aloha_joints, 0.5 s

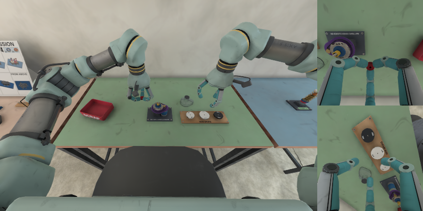R joints 107 47 -95 110 -115 114 84, 458 -234 110, 0 0 -100, -50 86 0, 61, tips 0 -39 146, 33 19 147, -33 19 147. L joints 87 24 -70 103 -142 139 146, 470 83 92, 0 0 -100, -50 87 0, 13, tips 0 15 132, 13 -7 132, -12 -7 132. Torso joints 263. Base. Head 0 48. Camera 105 0 456, 66 1 -75, 1 -100 0
[1.517, 0.412, -1.222, 1.801, -2.484, 2.433, 2.545, 0.09, 0.000, 0.015, 0.132, 0.013, -0.007, 0.132, -0.012, -0.007, 0.132, 1.870, 0.827, -1.656, 1.916, -1.999, 1.998, 1.468, 0.43, 0.000, -0.039, 0.146, 0.033, 0.019, 0.147, -0.033, 0.019, 0.147, 0.263, 0.000, 0.000, 0.000, 0.008, 0.840]

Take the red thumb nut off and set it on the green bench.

[1.419, 0.600, -1.335, 1.815, -2.423, 2.168, 2.025, 0.00, 0.000, 0.009, 0.128, 0.004, -0.001, 0.127, -0.004, -0.002, 0.126, 1.870, 0.828, -1.656, 1.915, -1.999, 1.998, 1.467, 0.43, 0.000, -0.040, 0.147, 0.033, 0.019, 0.147, -0.034, 0.019, 0.147, 0.263, 0.000, 0.000, 0.000, 0.008, 0.840]
